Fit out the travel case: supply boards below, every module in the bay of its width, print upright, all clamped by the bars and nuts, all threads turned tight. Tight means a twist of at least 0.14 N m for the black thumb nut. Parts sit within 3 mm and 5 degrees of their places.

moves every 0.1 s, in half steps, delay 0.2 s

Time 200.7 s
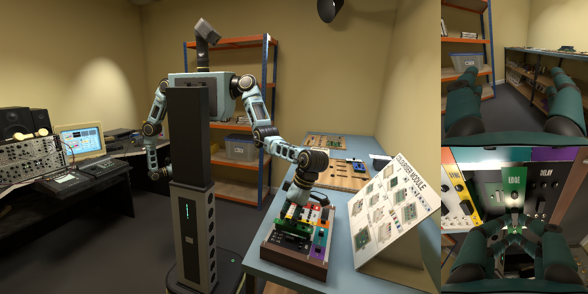C516 R556616419477597510451498413005t518490630i519512631m481505630r481495630e547561487 L436642616585490552552496414112t519566631i519434631m481434631r481566631e394571590

R499512502e488498495
R499512502e488498495
R501512502e488498495
R501512502e491500496
R501512502e491500496
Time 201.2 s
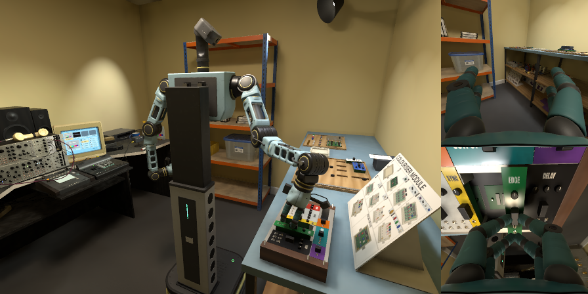C516 R556619419477597510451498413005t518490630i519512631m481505630r481495630e544561486 L436642616585490552552496414112t519566631i519434631m481434631r481566631e394571590

R499512502e491498496
R501512502e491498496
R501510502e491498496
R501508502e493498496
R501506502e491498496
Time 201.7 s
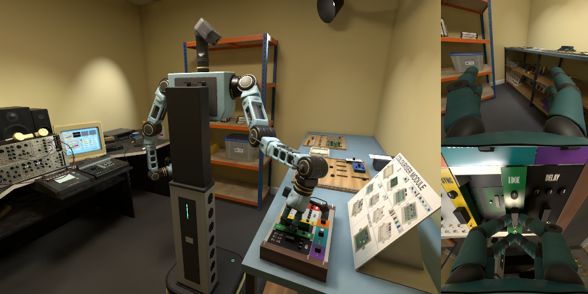C516 R556622419477597510451498413005t518490630i519512631m481505630r481495630e542561485 L436642616585490552552496414112t519566631i519434631m481434631r481566631e394571590

R501506502e491498496
R501506502e493498496
hold
hold
Rt500520490i500467478r500528480
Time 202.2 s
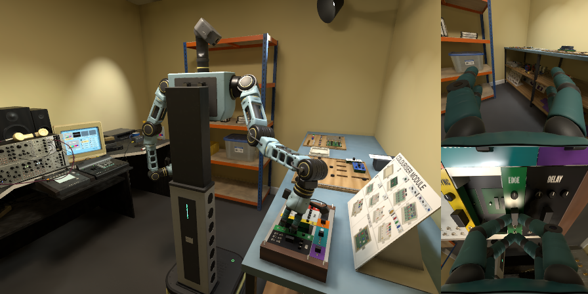C516 R556623419477597510451498413005t518490630i519512631m481505630r481495630e541560484 L435642616585490552552496414112t519566631i519434631m481434631r481566631e394571590

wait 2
R501500502t500511495i500482491m500485491r500515491
R501498502t500500499i500500501m500501500r500500499
Rt500498500i500502500m500502500r500498500
Rt500496500i500504500m500504500r500496500
Rt500496500i500504499m500504500r500496500
Rm500503500
Rt500499500i500501500m500506500r500494500
